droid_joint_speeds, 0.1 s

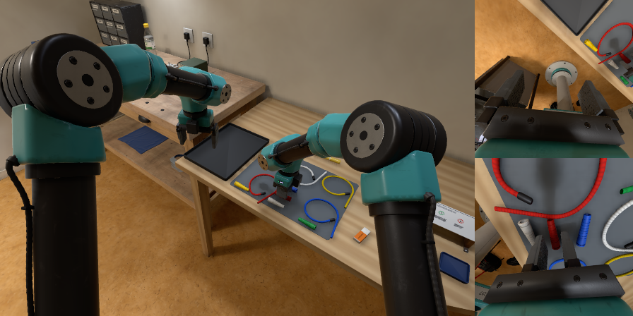R joints -20 55 92 -29 43 -24, 672 -41 37, 0 -1 -100, 92 -40 1, 27. L joints -9 34 90 -23 61 21, 663 250 228, 0 0 -100, 0 -100 0, 94. Camera 53 15 708, 74 14 -65, 18 -98 0

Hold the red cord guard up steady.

[0.02, 0.06, 0.01, -0.04, -0.06, 0.03, 0.72, 0.00, 0.00, 0.00, 0.00, 0.00, 0.00, 0.00]
